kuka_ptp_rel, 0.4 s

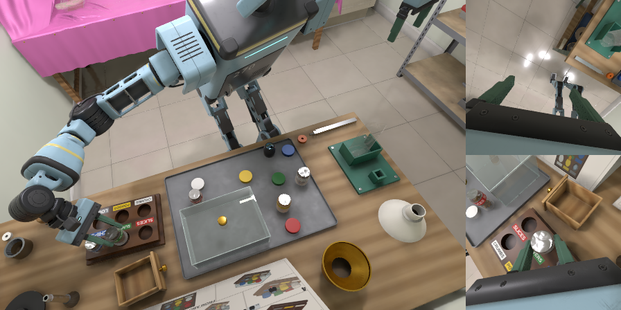R joints -7 73 55 72 105 -91 109, 370 -683 86, 42 39 -82, 67 -74 0, 41. L joints 19 122 32 113 126 -93 36, 395 366 281, 0 0 -100, 0 -100 0, 110. Torso joints 365. Base. Camera 733 -456 769, -47 24 -85, 55 83 -8

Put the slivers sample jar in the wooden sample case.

R: PTP_REL {A1 0.08, A2 -0.20, A3 -0.72, A4 -0.30, A5 0.07, A6 0.52, A7 -0.60}
R: GRIP(27.6)
